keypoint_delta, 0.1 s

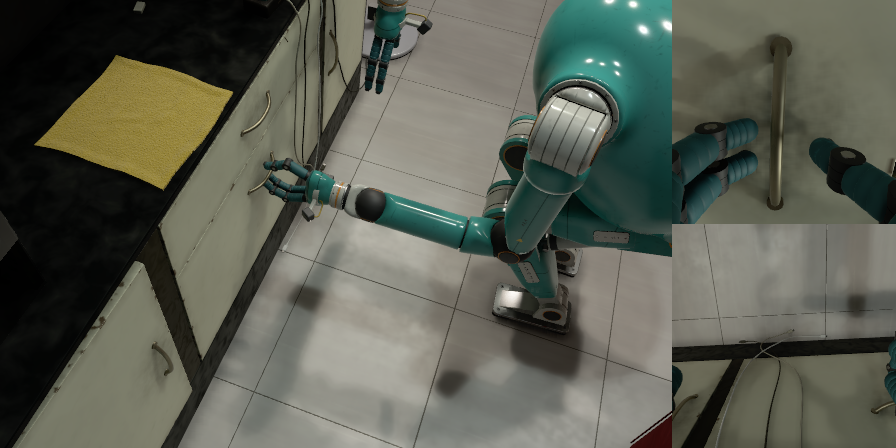R 136 917 1068, 0 100 0, -35 0 -94, 126, tips 0 -75 146, 12 74 147, -12 74 147. L -103 1112 920, -94 1 35, -1 -100 1, 32, tips 0 25 146, 12 -24 147, -12 -24 147. Camera 1363, 3 81 58, 100 -4 0

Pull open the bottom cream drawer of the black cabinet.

L497500500500509501500492502t500495500i500505500m500505500
